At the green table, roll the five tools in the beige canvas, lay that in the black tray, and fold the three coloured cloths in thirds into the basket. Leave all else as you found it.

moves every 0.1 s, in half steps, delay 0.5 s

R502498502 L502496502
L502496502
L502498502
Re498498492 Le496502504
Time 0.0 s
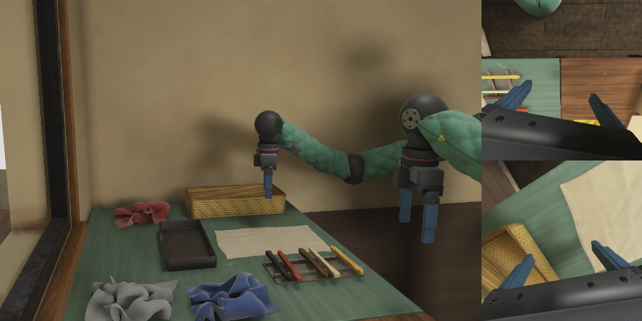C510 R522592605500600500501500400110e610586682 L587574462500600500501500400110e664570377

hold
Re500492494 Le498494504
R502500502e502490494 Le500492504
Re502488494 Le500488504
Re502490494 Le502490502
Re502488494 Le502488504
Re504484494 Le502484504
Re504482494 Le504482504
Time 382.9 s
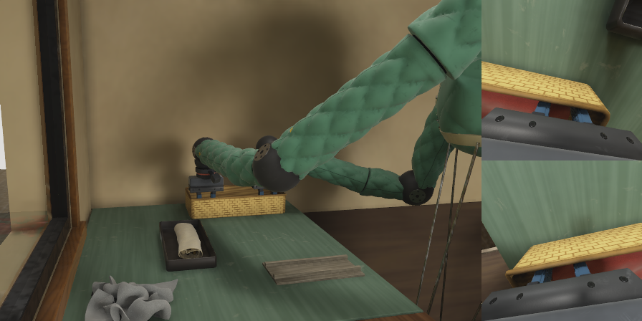C510 R524615633500600500403500475032e646589620 L472615620500600501403500476031e525550505

hold
L502504496
hold
hold
hold
L500506496
hold
hold
L502504496
hold
hold
L500506496
hold
hold
L502504496
hold
hold
L500506496
hold
hold
L502504496
hold
hold
L502506496
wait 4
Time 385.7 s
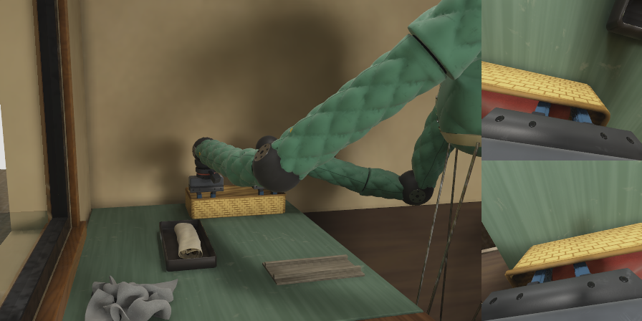C510 R524615633500600500403500475032e646589620 L472615620500600501403500476031e525550505

hold
L500504496
hold
L502506496
hold
hold
hold
L500504496
hold
L502506496
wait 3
R502504496500500500496 L500504496500500500496
hold
R500504498500500500496 L500506496500500500497
R500504498500500500496
hold
L502504496
R502504498500500500496 L502504496498500500496
L502506496
R502504498500500502497 L500506496500500500497
hold
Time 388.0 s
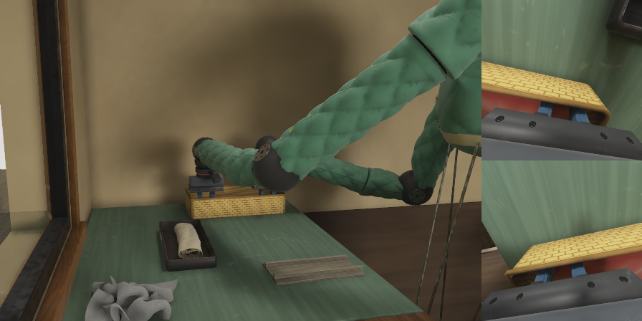C510 R524615633500600500403500475025e646589620 L471615620500600501403500476025e525550505

R502504496500500500496 L500504496500500500496
hold
R502504498500500500497 L502506496500500500497
R502504498
R502504498500500500496 L502506496500498500496
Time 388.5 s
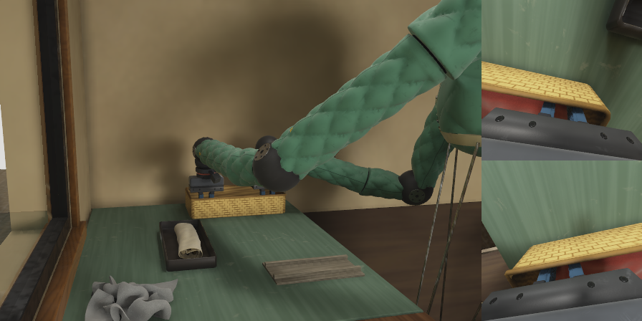C510 R524615633499600500403500475020e646589620 L472615620500600500403500476019e525550505

hold
R502504498500500500497 L500504496500500500497
hold
R502504498500500500497 L500506494500500500497
hold
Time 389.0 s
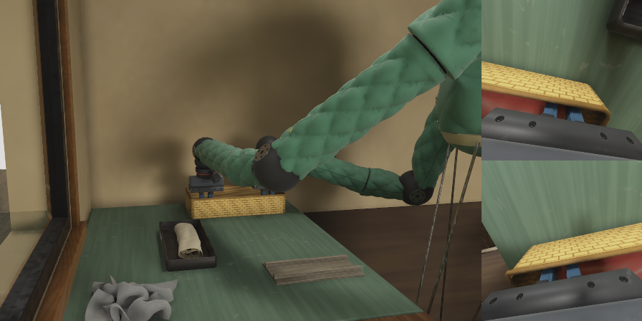C510 R524615633499600501403500475011e646589620 L472615620500600501403500476010e525550505

R504504498 L500506494498500500500
L498504494
R504504498500500498497
L498506494500500500505
hold
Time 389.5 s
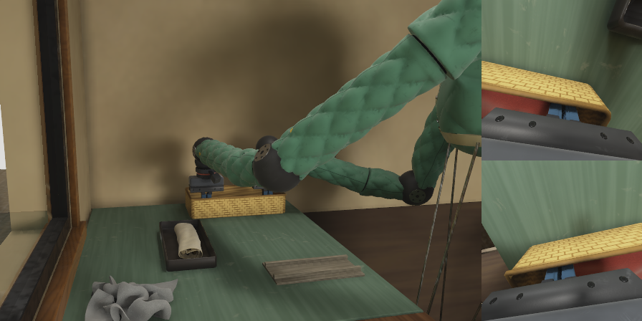C510 R523615633499600501403499475003e646589620 L472615620500600501403500476003e525550505

hold
hold
R506506498500502498505
hold
R506504498500500498500
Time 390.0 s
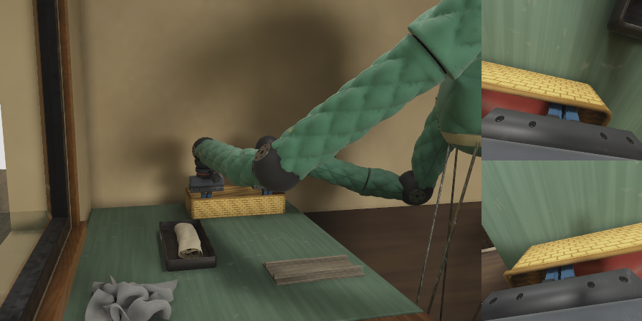C510 R523615633499600500403499475002e646589620 L472615620501600501403501476003e525550505

R504506500500500498505
R504504500
R504496498 L500496496498500502500
R502484500500500498500 L502484496
R500474502 L502472498498498502500
R500466502500500498500 L502464498
R500462502 L502460500
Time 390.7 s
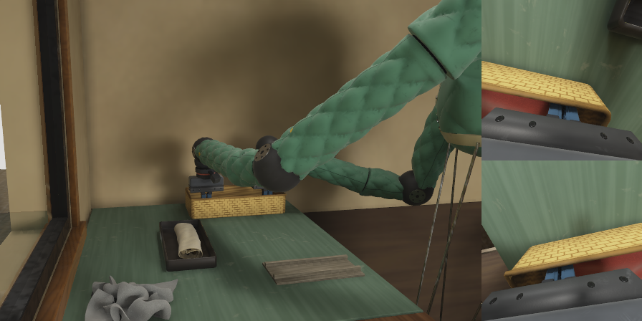C510 R523615633499600500403499475002e646589619 L472615620501600501403501476003e525550505

R500462504500500502500 L500460502
R498462508500500506500 L500460508502500502500
R498462510500500508500 L498464510
R497462512502500510500 L497464512504500502500
R497466512502500510500 L497464512
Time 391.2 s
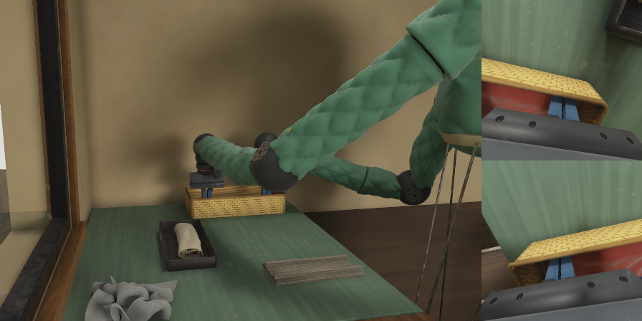C510 R523610633500600500403500475002e644589620 L472611621500600500403500475003e524549505

R497468514502500510500 L497466514504500502500
R497470514502500508500 L497468514504500502500
R497472516504500506500 L497472516506500502500
R497472518504500506500 L497474518
R497474520504502506500 L497476520504500502500
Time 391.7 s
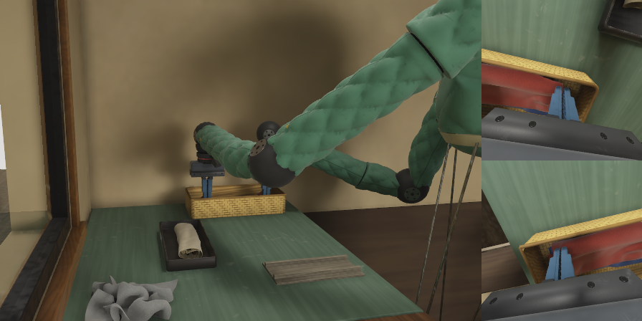C510 R522601636494600501403494475002e644588622 L472602623499600502403499475003e523547506

R497476522504502506500 L497476522506500502500
R495478522504500506500 L495476522506500502500
R495480522504500506500 L495478522506500502500
R495482522504500506500 L495480522506500502500
R495482524506500504500 L495482522506500502500
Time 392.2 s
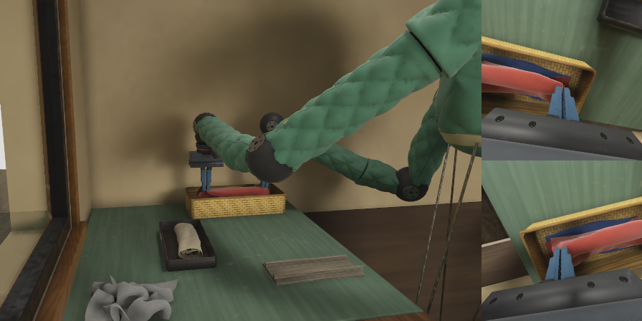C510 R520594641487599503404488475002e644587625 L471595628498600505403499475003e522544509

R495484524506500504500 L495484524506500502500
R493484526506500504500 L495484526508500502500
R495486526506500504500e491488524 L493488524508500502500
R495488524506500502500 L493490522506500502500
R495492520506500502500 L495492520506500502500
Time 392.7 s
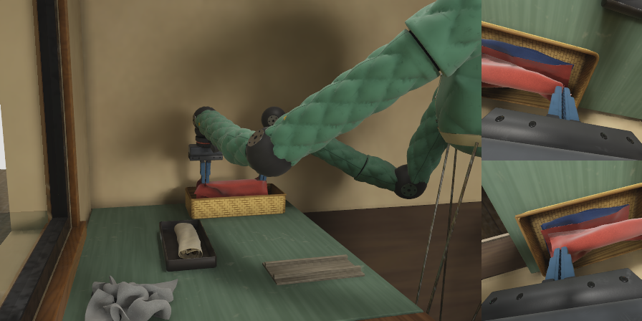C510 R519590647482598507404484475002e644585629 L469590635497599510403499475003e522542513

R497494516 L497492518
R499496516504502502500 L497494514504500502500
R499496514504502502500 L497492514504500502500
R497496514 L497496512504500502500
R497496512504500500500 L498496510
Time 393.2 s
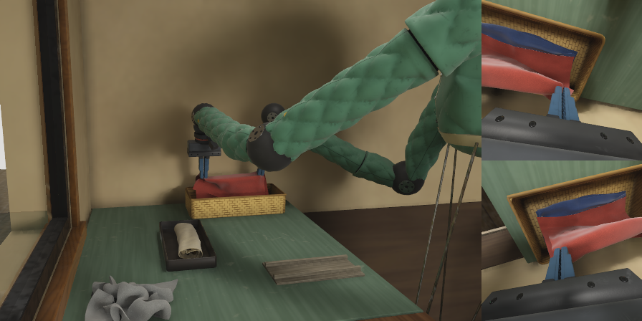C510 R517587655480597512405484474002e643583633 L467587642496599516403500475003e522539518

L498498506502500502500
R500496500 L500496502
hold
R502496498
hold
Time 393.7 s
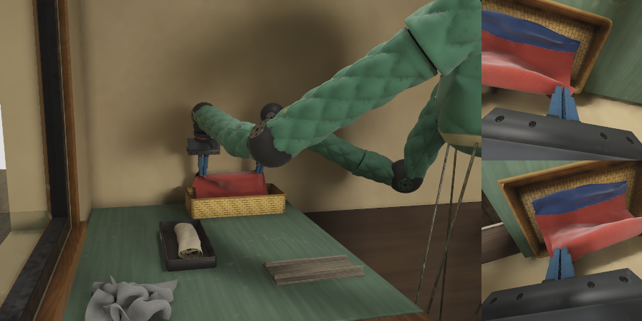C510 R516587659479597515405483475002e643582635 L466587646495598519403499475003e523538521

hold
R502490492502490500500 L504490494500510502500
R503484486502482500500 L503482488500520502500
R503480484504478500500 L503478484498524502500
R505480482504476500500 L505480482498526504500
R505478482504474500500 L505478482498526504500e486482497
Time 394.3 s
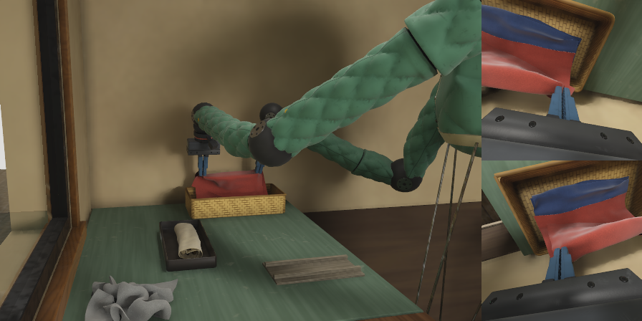C510 R516587660479597516405484474002e643582636 L466587647494598519403499475003e523538521

R505478482504474500500 L505480482498526504500
R503478482504472500500 L505476482498528504500
R505478482504472500500 L505478482496530506500
R505474480506468500500 L505474482496532506500
R507474478506466500500 L505472480496534506500
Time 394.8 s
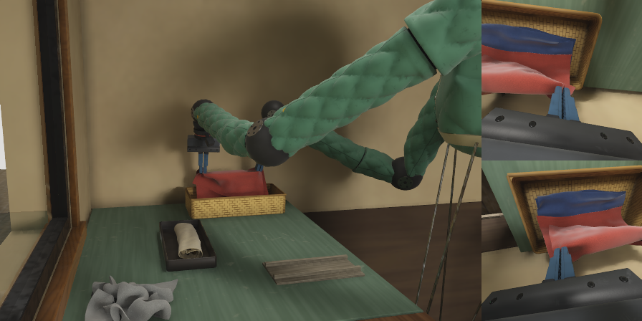C510 R516584657477596515411485458002e645580640 L467584644495598519400496493003e520537517

R507472478506464500500 L505470476496536506500
R505472476506462502500 L507470476496538506500
R505472476508462502500 L507472476496540504500
R507470476508462500500 L505470474496540504500
R507470474508462500500 L507468476496540504500
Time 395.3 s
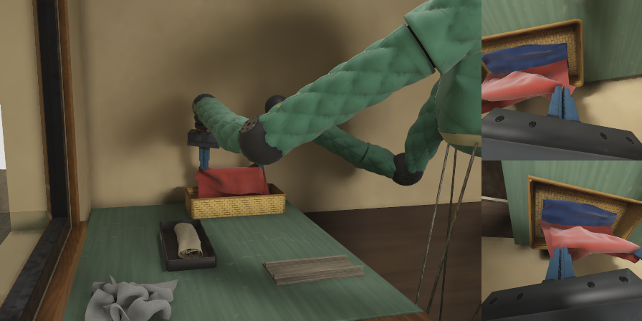C510 R517578652473596512425487435002e648577646 L468578640495598518402492520003e516535512

R507472476506464500500 L507472476494536504500
R505474478506466500500 L507476476494534504500
R505476480506470502500 L507476478496532504500
R505478480506472502500 L507478480496528504500
R505480480504474500500 L505480482496524502500
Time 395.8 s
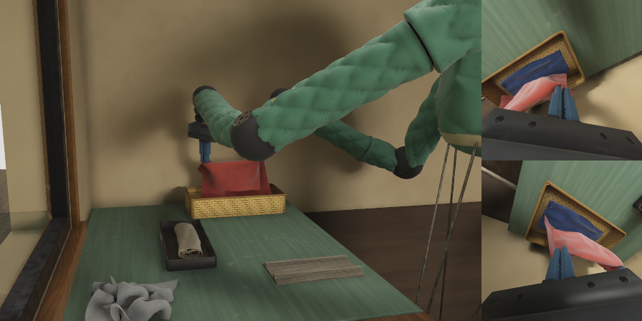C510 R519572647469595509451492413002e650572654 L469571635496599516416488552003e511531506

R505482484504478500500 L505482484496524502500
R503482484504480502500 L505482484498522502500
R503484484504480502500 L505484484498522502500
R505484484504480500500 L503484482496520500500
R505486484504482500500 L503484484496518500500
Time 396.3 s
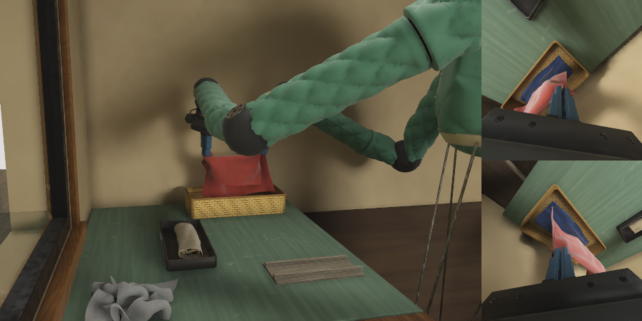C510 R520566642466594505478497403002e650568660 L471566629497599513434488575003e508527501

R503486486504482500500 L505484486496518502500
R503488486502484500500 L505488488496516502500
R503488488502488500500 L503490488498512500500
R504492490500492500500
L502494494500504500500
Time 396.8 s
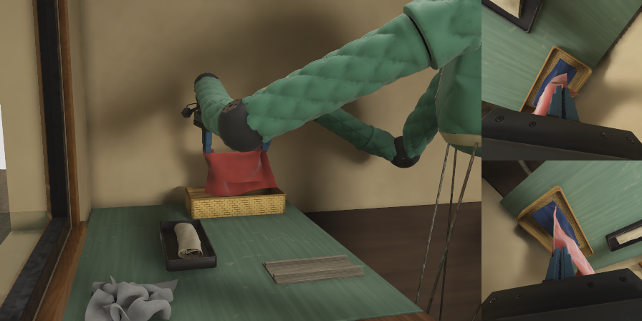C510 R521563638465594502496501400002e650565663 L472563626498599510450490586003e505525498

hold
R500496498
hold
hold
hold
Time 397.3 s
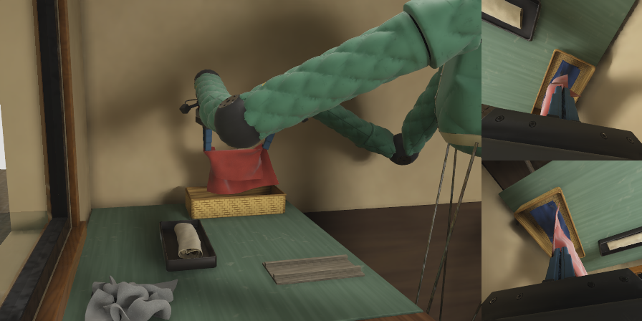C510 R521561636465594499507502400002e650564665 L473561624498600508459492591003e504523497

hold
hold
hold
hold
hold
